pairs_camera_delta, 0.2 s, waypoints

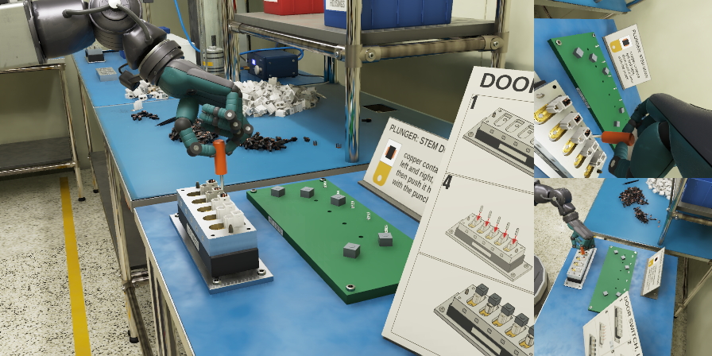R -60 -26 776, 19 96 -19, 94 -12 33, 0, tips 18 35 104, 19 60 104, 7 32 71, -8 28 65, -17 31 56. Base. Camera 368, -4 -94 -34

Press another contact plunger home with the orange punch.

position x=-1 y=+1 z=+5 rotation rx=+0.1 ry=+0.0 rz=+0.1 grip=+1 thumb thumb_x=+2 thumb_y=+13 thumb_z=-8 index index_x=+3 index_y=-13 index_z=-8 middle middle_x=+0 middle_y=+0 middle_z=+1 ring ring_x=+0 ring_y=+0 ring_z=-1 little little_x=+1 little_y=+0 little_z=+1 | base forward=+0 left=+0 turn_left=+0.0
